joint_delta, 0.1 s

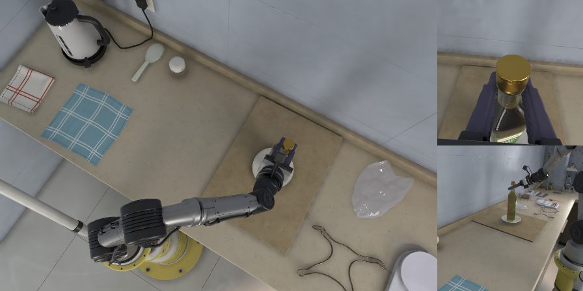R joints 46 18 12 99 90 38 63, 497 -298 257, 86 0 -50, 0 -100 0, 27. Camera 170 -264 1138, 24 15 -96, 51 -86 -1

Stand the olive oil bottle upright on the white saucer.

R501499504501511502487539
